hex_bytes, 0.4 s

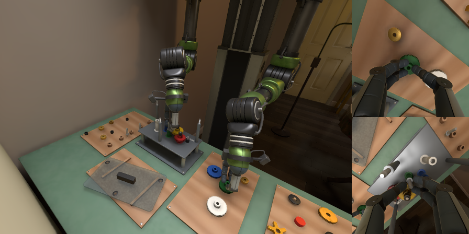R 1 347 493, -6 100 7, -22 -8 97, 10, tips 0 -16 145, 12 14 147, -12 9 145. L 190 434 317, 0 100 0, -15 0 -99, 5, tips 0 11 144, 12 -12 146, -12 -12 146. Base. Camera 459, 3 53 85, 100 -6 0

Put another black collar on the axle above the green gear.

90F8F26278157EE872E0E80082C7FA80080080080081A80957A70557C8058027B0FFF800800800800800800800800800800800800
